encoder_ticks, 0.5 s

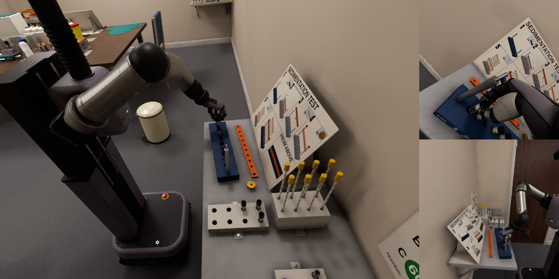R joints 124 -1 52 107 -107 -55 114, 459 105 893, 0 0 -100, 100 0 0, 7, tips 12 29 104, 20 48 106, 5 49 105, -8 36 47. Torso joints 738. Base. Camera 470 -620 1437, -6 74 -67, 100 -1 -9
3455,2038,2637,3262,836,1422,3342,7,12,29,104,20,48,106,5,49,105,-8,36,47,738,0,0,2048

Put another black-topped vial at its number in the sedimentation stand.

3442,2027,2629,3248,828,1427,3347,0,15,41,100,18,39,103,5,44,103,-8,35,47,738,0,0,2048
